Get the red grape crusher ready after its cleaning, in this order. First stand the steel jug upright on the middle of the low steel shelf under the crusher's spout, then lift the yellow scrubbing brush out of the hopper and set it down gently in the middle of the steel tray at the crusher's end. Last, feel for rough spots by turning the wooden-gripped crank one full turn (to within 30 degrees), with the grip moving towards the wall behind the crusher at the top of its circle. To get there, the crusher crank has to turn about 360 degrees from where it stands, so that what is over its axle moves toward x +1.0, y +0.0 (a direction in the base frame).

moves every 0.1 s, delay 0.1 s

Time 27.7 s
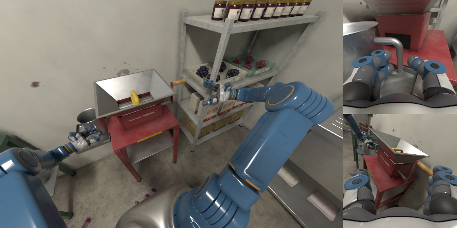C546 R546595386402507519516469594115t500428616i515570617m485570617e580552312 L384645353558512581581501442027t500525616i515476618m485476617e392580278

hold
L501500501
hold
hold
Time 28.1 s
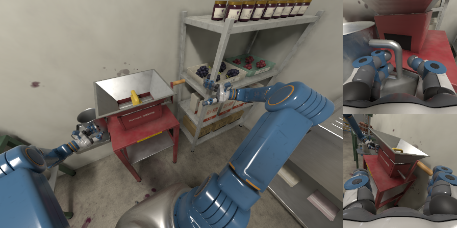C546 R546595386402507519516469594115t500428616i515570617m485570617e580552312 L386646355558512581581501442027t500525616i515476618m485476617e394581280

Lt500498500i500503500m500503500
L499499500t500496500i500506500m500505500
Lt500496500
Lt500495500i500506499m500505500
Lt500495500i500506499m500505500
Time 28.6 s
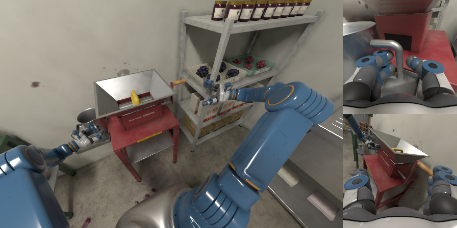C546 R546595386402507519516469594115t500428616i515570617m485570617e580552312 L386646356558512581581500442019t500522616i515480618m485480617e394581280

Lt500495500i500506500m500505500
Lt500495500i500505500m500506500
Lt500495500i500506503m500507502
Lt500499500i500505502
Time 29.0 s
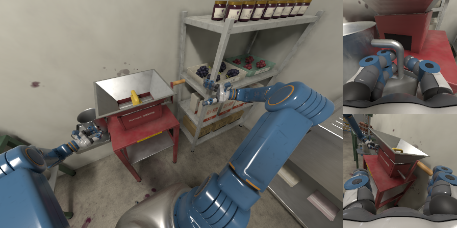C546 R546595386402507519516469594115t500428616i515570617m485570617e580552312 L386646356558512581581500442011t500518616i515485618m485484618e394581280

Lt500492495i500508494m500508494
Lt500484488i500515486m500515487
Lt500479483i500518483m500518483
Lt500481485i500515487m500516486
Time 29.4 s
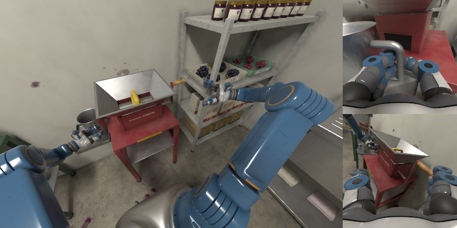C546 R546595386402507519516469594115t500428616i515570617m485570617e580552312 L386646356558512581581501442000t500511612i515493615m485491615e394581280

L499495499t500490493i500508494m500508494
L497490499t500493496i499506497m501506497
L496486498i498506496
L496484498t500494495
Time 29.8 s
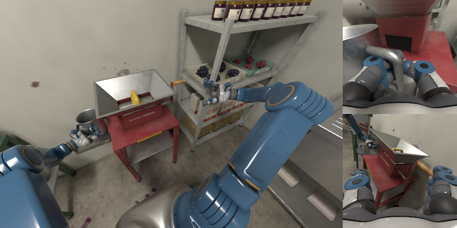C546 R546595386402507519516469594115t500428616i515570617m485570617e581552312 L385643355558512581581500442000t500504608i517497611m483496611e394579279

L497483497t500493494i499508496m501507495
L497483497i499509496
L497485498
L497487498m502507495
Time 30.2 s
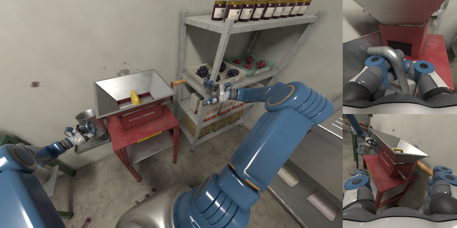C546 R546595386402507519516469594115t500428616i515570617m485570617e580552312 L383636354558512581581500442000t500504609i517498612m483497611e394575277

L498492499i498508495
Lt500493494
hold
hold
L499498499502500500500
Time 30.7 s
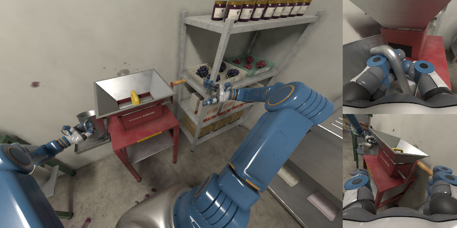C546 R546595386402507519516469594115t500428616i515570617m485570617e580552312 L383634354558512581581500442000t500504609i517500613m483498611e394573276

L498497499503500500500
L497497500504500501500t500495497i498505497m502503498
L498496500505500501500t500499500i498501500m502499501
L498496499505500501500t500503502i499498502m502496503
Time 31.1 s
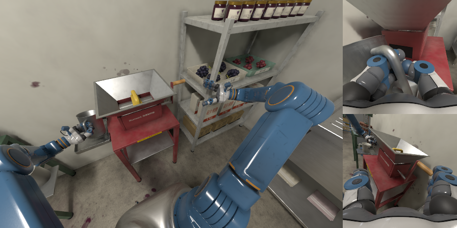C546 R546595386402507519516469594115t500428616i515570617m485570617e580552312 L382633354558509581581503442000t500504609i517499613m483498611e394573276

L497496499505500501500t500506504i499495504m502494505
L497496500505500501500t500508505i499493505m501492506
L498496500505500501500
L498496499505500501500
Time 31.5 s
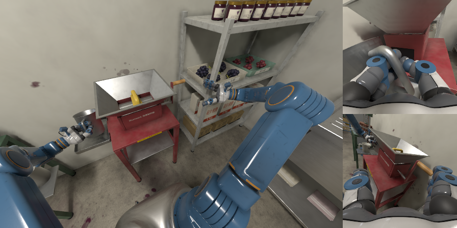C546 R546595386402507519516469594115t500428616i515570617m485570617e581552312 L381632354558504581581508442000t500510613i515492619m483495615e393575275

L497496499505500501500t500495496i502508496m501502499
L497496499504500501500t500486490i502517490m501509494
L498496500504500501500t500483486i502521486m501512490
L498496500505500501500t500489491i502515490m500508494
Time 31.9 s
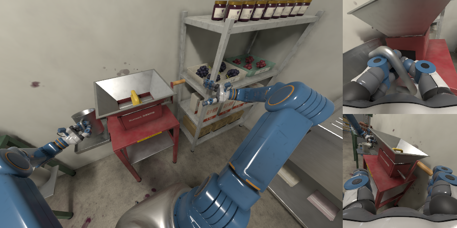C546 R546595386402507519516469594115t500428616i515570617m485570617e581552312 L379630354558500582581512443000t500506611i514495617m484498613e391576275

L497496499505500501500t500490491i501514490m501507494
L497496499505500501500
L498496500505500501500t500490492
L498496500505500501500
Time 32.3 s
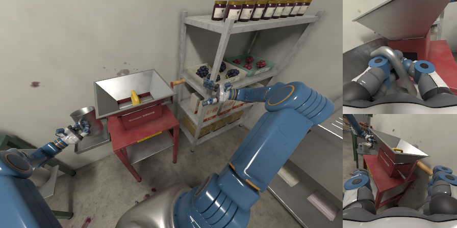C546 R546595386402507519516469594115t500428616i515570617m485570617e581552312 L378629354558495581581517444000t500505610i514496617m484499612e390578274

L498496499504500501500
hold
Lm501507495
L500499500501500500500
hold
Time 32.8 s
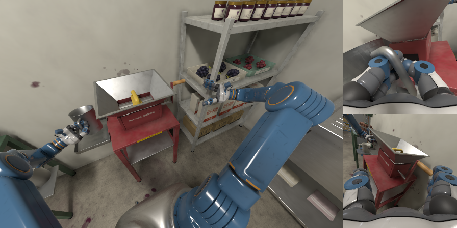C546 R546595386402507519516469594115t500428616i515570617m485570617e580552312 L377628353558492581581520444000t500505610i514496617m484499612e390579274

L501499499
L505499492501498501500
L509498484501497501500e503483495
L514498476500495500500e504476492
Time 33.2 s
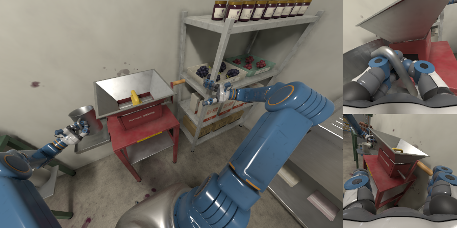C546 R546595386402507519516469594115t500428616i515570617m485570617e581552312 L378628352557491582581520445000t500505610i514496617m483499612e390578273

L518498470500494500500e504472487
L520498463501493501500e503472484
L522499459501493501500
L524499458500493500500i502514490
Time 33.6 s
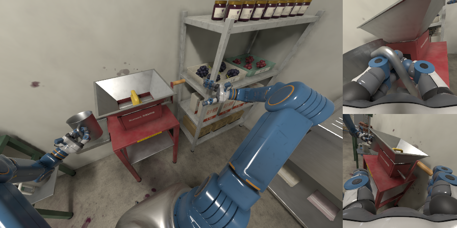C546 R546595386402507519516469594115t500428616i515570617m485570617e580552312 L385628340549491587586520453000t500505610i514496617m483499612e391567268

L524500458500493500500
L524503460501494501500
L525508461501495501500
L527515464500496500500
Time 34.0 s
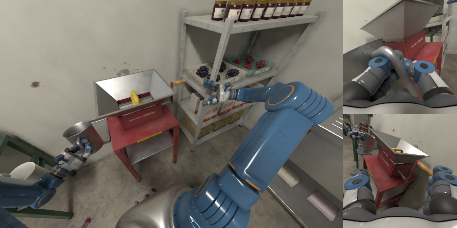C546 R546595386402507519516469594115t500428616i515570617m485570617e580552312 L396628322539491592591520463000t500505610i514496617m483499612e392558260

L527522467500497500500m502506495e491517503
L527529472
L527534477501501500500
L526537480501502500500e480543500
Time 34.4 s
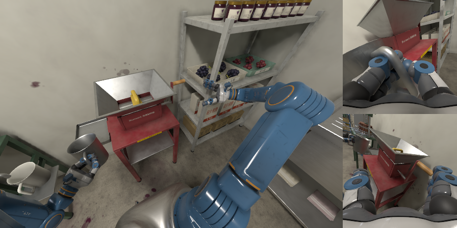C546 R546595386402507519516469594115t500428616i515570617m485570617e580552312 L407637308534492594593520468000t500505610i514496617m483500612e388565260

L526538481e481546498
L525538481500502501500e486547501
L526538482500503501500e487548496
L526538483500503500500m501507495e488548491
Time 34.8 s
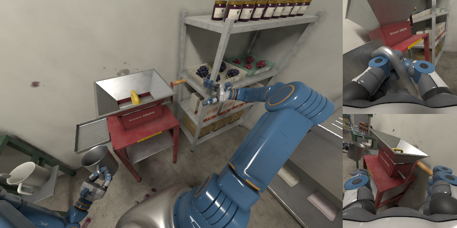C546 R546595386402507519516469594115t500428616i515570617m485570617e580552312 L419654299536491593592520466000t500505610i514496617m483500612e380585261

L526538485500503500500e493549495
L528538491500503501500
L530537498500503501500
L530534506500504501500
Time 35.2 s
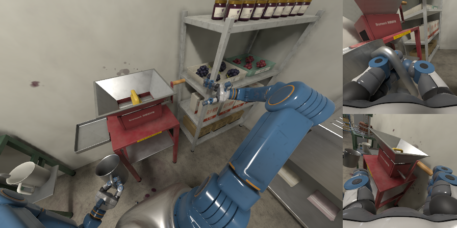C546 R546595386402507519516469594115t500428616i515570617m485570617e580552312 L431670294540491591591520462000t500505610i514496617m483500612e378606259

L530532512500505501500m502506495
L529530519500506500500
L528528524500506500500e520525521
L528524528500505501500e521520522
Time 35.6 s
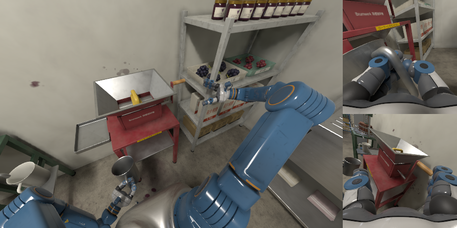C546 R546595386402507519516469594115t500428616i515570617m485570617e580552312 L442683297545491589588520457000t500505610i514496617m483500612e383623264

L527521530500504501500i501514490e521518520
L524516530500503501500e519514518
L522511531500502501500e517509516
L519508531e516506515
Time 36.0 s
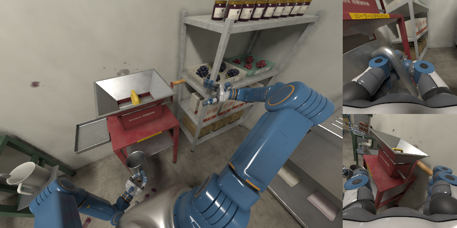C546 R546595386402507519516469594115t500428616i515570617m485570617e580552312 L455695312552491585585520451000t500505610i514496617m483500612e392631273

L517505530500501500500
L514502526
L510500521
L505500511500499501500
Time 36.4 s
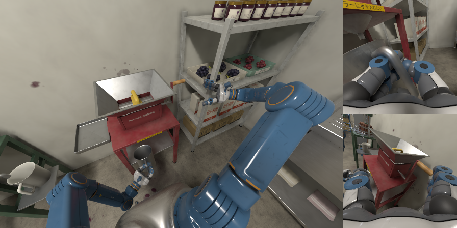C546 R546595386402507519516469594115t500428616i515570617m485570617e580552312 L463698325553491584584520449000t500505610i514496617m483500612e399634279

hold
L500499500
hold
hold
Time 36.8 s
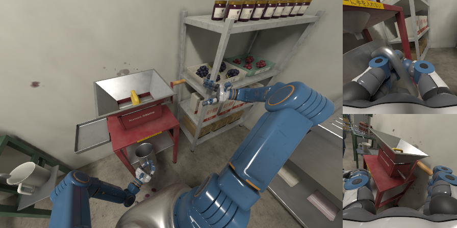C546 R546595386402507519516469594115t500428616i515570617m485570617e580552312 L464698328553491584584520450000t500505610i514496617m483500612e400634280

hold
L499499507502500501500
L499499515503500502500
L499499522503500502500
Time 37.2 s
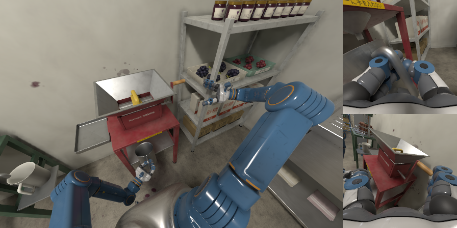C546 R546595386402507519516469594115t500428616i515570617m485570617e580552312 L464698330553490584584521450000t500505610i514496617m483500612e400634281

L498500526503500502500
L497501529
L498502530
L498502531
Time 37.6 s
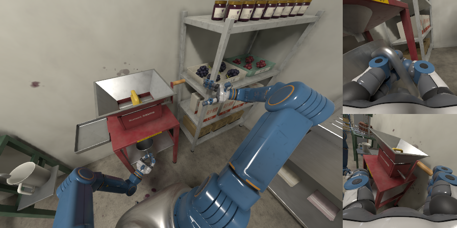C546 R546595386402507519516469594115t500428616i515570617m485570617e580552312 L463698342553489584583524450000t500505610i514496617m483500612e403634283

L497502531
L497502531
L498502529
L498502527
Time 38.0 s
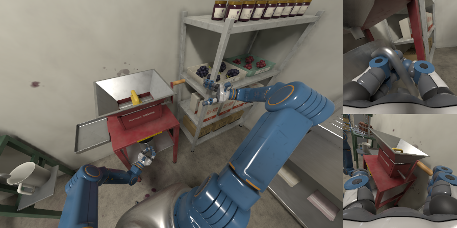C546 R546595386402507519516469594115t500428616i515570617m485570617e580552312 L462700355553489584583524450000t500505610i514496617m483500612e408636287

L498502523
L499502517
L499503511
L499505508
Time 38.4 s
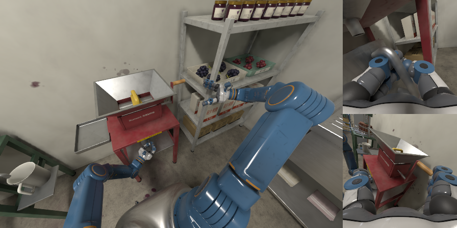C546 R546595386402507519516469594115t500428616i515570617m485570617e580552312 L461701364553489584583524450000t500505610i514496617m483501612e413638289

L499505506
L502505500498500500500e505501503
L503506494495500499500
L503507492493500498500m503506496
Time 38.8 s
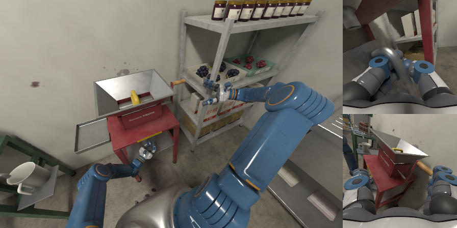C546 R546595386402507519516469594115t500428616i515570617m485570617e580552312 L461704366553491584583523450000t500505610i515497617m483500612e416640289

L503509492492500498500m502506496
L504509491491500498500
L504509491491500498500i499511492
L504509491491500498500
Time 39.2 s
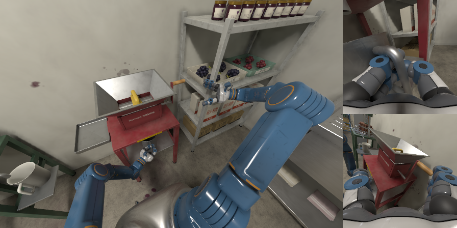C546 R546595386402507519516469594115t500428616i515570617m485570617e580552312 L463708362553500585584513447000t500503609i517500615m482501612e414638289

L503509491492500498500i498510493m503506496
L503508492492500498500
L503507493493500499500
L503506494494500499500
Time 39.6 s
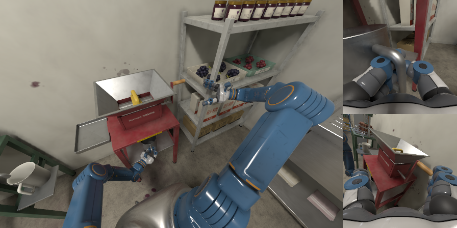C546 R546595386402507519516469594115t500428616i515570617m485570617e580552312 L464711359553508584584504447000t500503608i518501614m482502612e413637289

L503505495496500499500
hold
L501501499499500500500t500506508i497489506m503488508
hold
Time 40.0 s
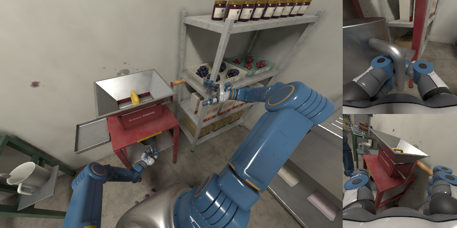C546 R546595386402507519516469594115t500428616i515570617m485570617e580552312 L465713357553512584585501447000t500502608i518502614m482502612e413637289

Lt500505506i497491505m503490506
Lt500503500i498500500m502501500
Lt500505500i499499501m501498501
L499500501t500513502i499491500m501491501
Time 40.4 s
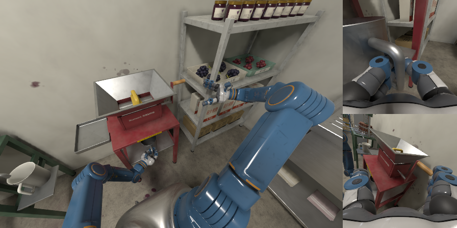C546 R546595386402507519516469594115t500428616i515570617m485570617e580552312 L465713357553512584585500447000t500507614i516493619m484493619e413636289

Lt500516502i499484499m501485500
Lt500514501m500485500
L500500501i500486498m500486500
L499500502i500488499m500493499
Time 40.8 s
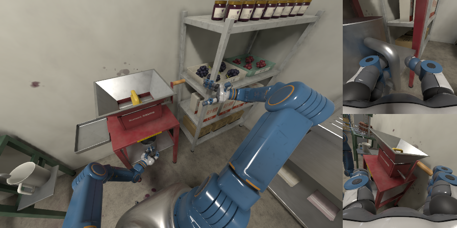C546 R546595386402507519516469594115t500428616i515570617m485570617e580552312 L465713357553512584585500447013t500520616i515485618m485484618e413637289

Li500490499
Li500492500
hold
hold
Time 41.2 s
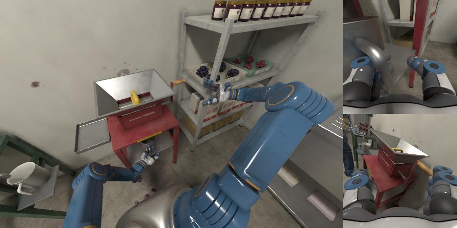C546 R546595386402507519516469594115t500428616i515570617m485570617e580552312 L465714358553512584585500447026t500525616i515475616m485477618e413637289

Li501498501
Li501500501
L499500499i501502501
L494500497i500503501
L489500495i500504500
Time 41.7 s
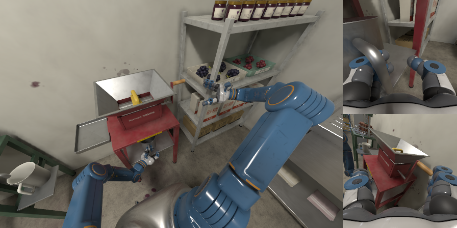C546 R546595386402507519516469594115t500428616i515570617m485570617e580552312 L464714358553512584585500447028t500525616i516472617m485477617e413637289

L486499493
L485499491
L484500486
L484500481
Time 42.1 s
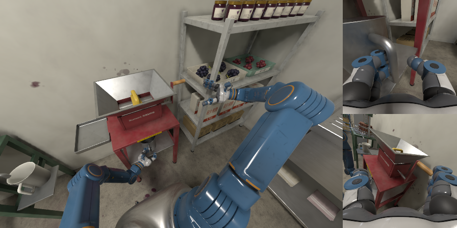C546 R546595386402507519516469594115t500428616i515570617m485570617e580552312 L460713355553512584585501447026t500525616i516475617m485477617e409636287

L483500475
L483498472
L481488470498502502500e480477494
L482475469495505504500
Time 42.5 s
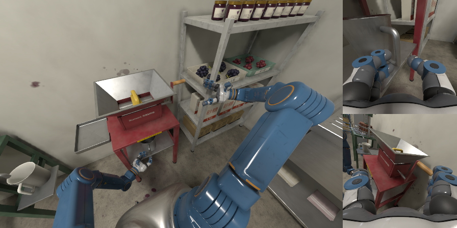C546 R546595386402507519516469594115t500428616i515570617m485570617e580552312 L451713344553512584585500447026t500525616i516476617m485477617e402634283

L485462473493508506500
L489453477492509508500
L491449479491510509500
L491448480491511508500
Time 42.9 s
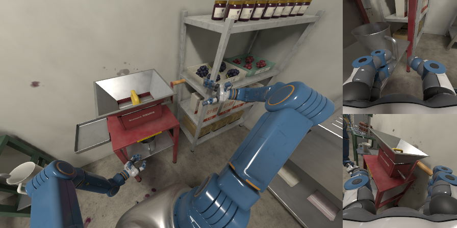C546 R546595386402507519516469594115t500428616i515570617m485570617e580552312 L445698332559525577579502439026t500525616i516476617m485477617e394610283

L490448481491510508500
L490448482491509508500t500503500i500498500m500497500
L489447483491509508500t500508500i500492500m500491500e519425484
L488447485492508507500t500512500i500488500m500488500
